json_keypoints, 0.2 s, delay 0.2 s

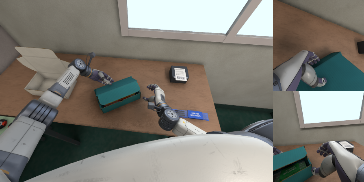R 450 -164 144, 63 42 -65, 73 -61 32, 52, tips 15 14 125, 21 81 125, 4 80 125, -13 81 121, -27 83 109. L 616 33 95, -55 -66 -50, -75 12 66, 61, tips 15 -9 124, 21 -85 125, 4 -84 125, -13 -85 122, -27 -87 109. Base. Head -14 57. Camera 118 -18 718, 52 -13 -84, -25 -97 0
{"right": {"points": [374.0, -214.2, 221.9, 423.4, -142.0, 132.2, 475.9, -185.5, 154.9], "thumb": [14.7, 13.6, 124.7], "index": [21.4, 80.7, 125.2], "middle": [4.1, 80.2, 125.3], "ring": [-12.7, 81.3, 121.2], "little": [-27.3, 82.7, 109.1]}, "left": {"points": [682.8, 113.0, 155.8, 586.3, 38.2, 121.9, 646.7, 28.4, 68.8], "thumb": [15.3, -8.5, 124.5], "index": [21.0, -84.6, 125.3], "middle": [4.2, -84.4, 125.3], "ring": [-12.5, -85.2, 121.5], "little": [-27.4, -87.3, 108.8]}, "base": [0.0, 0.0, 0.000], "head": [-0.248, 0.999]}

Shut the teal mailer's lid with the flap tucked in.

{"right": {"points": [349.8, -179.2, 256.5, 384.5, -123.0, 150.1, 444.1, -150.3, 179.3], "thumb": [15.2, 13.5, 124.4], "index": [21.3, 81.4, 124.5], "middle": [4.2, 80.4, 125.1], "ring": [-12.5, 82.0, 121.3], "little": [-27.2, 83.0, 109.0]}, "left": {"points": [681.7, 113.0, 154.7, 586.4, 38.1, 119.3, 645.1, 28.6, 68.2], "thumb": [12.3, -11.5, 124.5], "index": [21.2, -84.8, 125.4], "middle": [4.1, -84.6, 125.1], "ring": [-12.5, -85.5, 121.7], "little": [-27.6, -87.3, 108.8]}}
